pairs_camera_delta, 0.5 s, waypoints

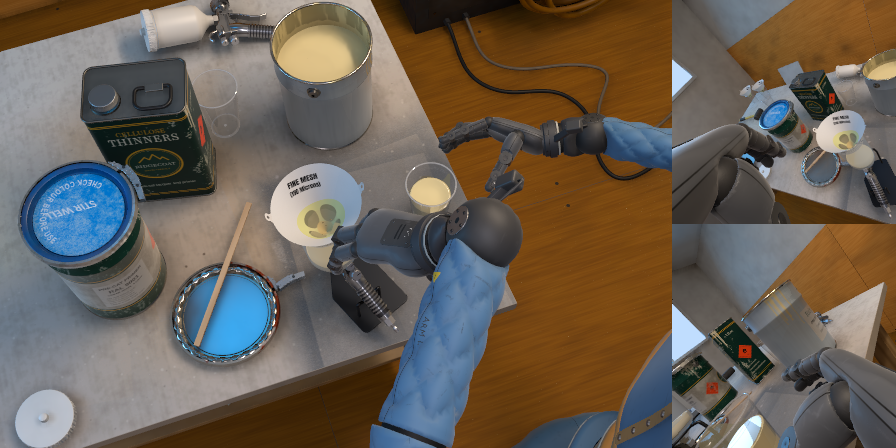R 233 -108 1593, -76 65 -4, -61 -69 39, 96, tips 17 -13 122, 29 106 123, 6 107 125, -18 107 121. L 70 46 1076, 7 46 89, 89 38 -26, 96, tips 17 13 122, 29 -106 123, 6 -107 125, -18 -107 121. Camera 1482, -6 -45 -89

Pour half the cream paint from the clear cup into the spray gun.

R: position x=-53 y=+51 z=+0 rotation rx=+0.1 ry=+0.3 rz=-0.9 | L: position x=+0 y=-1 z=+0
